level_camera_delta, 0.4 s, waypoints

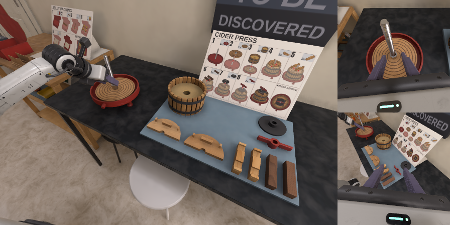R 439 153 123, -38 62 69, 91 10 41, 64. L -265 383 563, 15 74 66, 98 0 -22, 50. Base. Head 12 46. Camera 493, 0 72 70, 100 0 0

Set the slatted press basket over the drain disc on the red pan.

R454506610502528497474 L532458468501504500500 B500500500 E499500
